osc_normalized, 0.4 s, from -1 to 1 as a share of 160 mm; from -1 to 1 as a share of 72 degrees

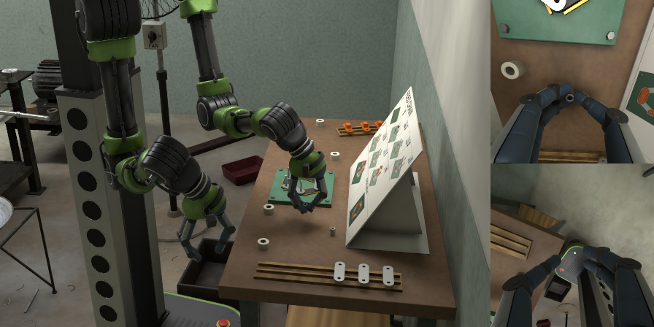R 360 -386 97, 0 0 -100, -77 -64 0, 33, tips 0 -26 145, 12 24 146, -12 24 146. L 488 -61 46, 0 0 -100, 99 14 0, 1, tips 0 10 145, 12 -9 147, -12 -7 147. Base. Camera 825 -1350 820, -32 84 -44, 94 35 -3

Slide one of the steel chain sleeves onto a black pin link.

[0.000, 0.000, 0.000, 0.000, 0.000, 0.000, 0.49, 0.000, 0.000, 0.000, 0.000, 0.000, 0.000, 0.000, 0.000, 0.000, -0.242, 0.446, 0.134, 0.000, 0.000, 0.000, 1.00, 0.000, 0.000, 0.000, 0.000, 0.000, 0.000, 0.000, 0.000, 0.000, 0.000, 0.000, 0.000]
